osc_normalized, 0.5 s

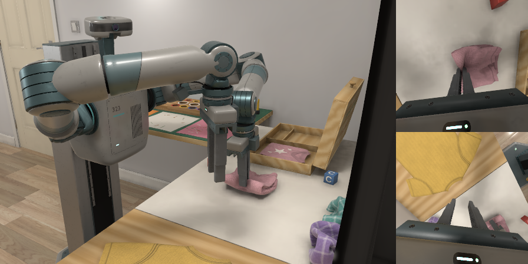R 634 -254 192, 0 0 -100, -71 71 0, 40. L 595 0 42, 1 12 -99, 0 99 12, 6. Base. Camera 980 -897 549, -49 80 -33, 85 52 -1

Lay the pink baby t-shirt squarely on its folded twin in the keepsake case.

[0.000, 0.000, 0.000, 0.000, 0.000, 0.000, 0.37, -0.001, 0.086, 0.224, -0.029, 0.010, 0.000, 0.93, 0.000, 0.000, 0.000]
